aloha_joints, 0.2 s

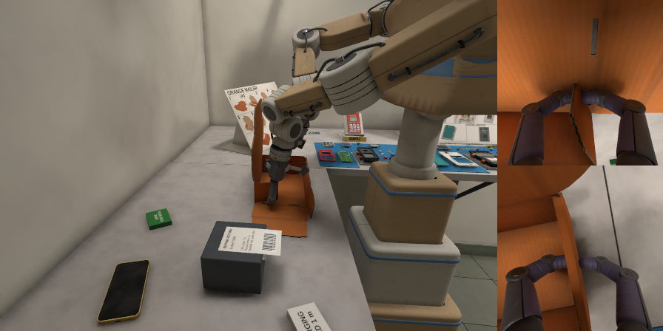R joints 79 1 -127 90 -58 -32 -73, 387 -137 22, 36 -9 -93, -28 -96 -1, 7, tips 0 -19 129, 0 5 128. L joints 59 1 -86 55 -64 -33 43, 420 76 -1, 16 -3 -99, 2 100 -3, 0, tips 0 9 127, 0 -5 128. Torso joints 594. Base. Camera 414 800 412, 9 -92 -38, -100 -9 -1
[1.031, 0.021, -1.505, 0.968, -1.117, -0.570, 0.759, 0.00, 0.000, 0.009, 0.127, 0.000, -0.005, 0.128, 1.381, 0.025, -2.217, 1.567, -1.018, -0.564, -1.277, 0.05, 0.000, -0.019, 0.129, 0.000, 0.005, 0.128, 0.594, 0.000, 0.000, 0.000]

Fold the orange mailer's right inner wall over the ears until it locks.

[1.021, 0.018, -1.515, 0.951, -1.096, -0.564, 0.742, 0.00, 0.000, 0.002, 0.124, 0.000, 0.008, 0.122, 1.354, 0.065, -2.194, 1.590, -0.977, -0.648, -1.422, 0.00, 0.000, -0.013, 0.127, 0.000, -0.013, 0.115, 0.594, 0.000, 0.000, 0.000]
